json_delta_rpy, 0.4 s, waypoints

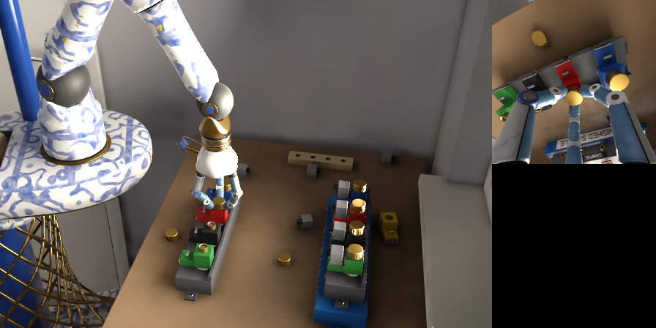R 374 -172 918, 1 1 -100, 94 34 1, 23, tips 0 -20 146, 17 9 146, -17 10 146. Base. Camera 301 -1218 1758, 10 81 -58, 99 -13 0

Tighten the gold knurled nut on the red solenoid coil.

{"arm": {"position": {"x": -0.6, "y": -0.4, "z": 1.5}, "rotation": {"roll": 0.0, "pitch": 0.6, "yaw": -51.2}, "grip": 0.06, "thumb": {"thumb_x": 0.0, "thumb_y": 9.7, "thumb_z": -4.6}, "index": {"index_x": -14.0, "index_y": -5.0, "index_z": -6.0}, "middle": {"middle_x": 12.0, "middle_y": -10.9, "middle_z": -7.0}}, "base": {"forward": -0.4, "left": 0.2, "turn_left": 0.0}}
